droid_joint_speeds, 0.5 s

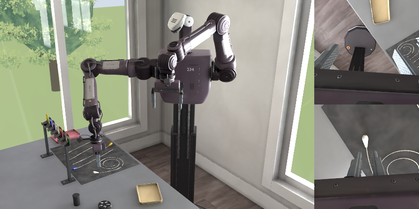R joints 58 93 -98 108 -41 -9 172, 335 -444 52, 17 6 -98, -93 -31 -18, 18. L joints 159 -10 -138 92 -16 65 -152, 439 -67 445, 0 0 -100, 0 -100 0, 110. Torso joints 868. Camera 1940 53 1049, -92 -10 -37, -11 99 0

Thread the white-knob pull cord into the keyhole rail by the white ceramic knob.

[-0.10, -0.19, -0.06, -0.19, 0.17, -0.01, -0.02, 0.85, 0.00, 0.00, 0.00, 0.01, 0.00, 0.00, 0.00, 0.00, 0.000]
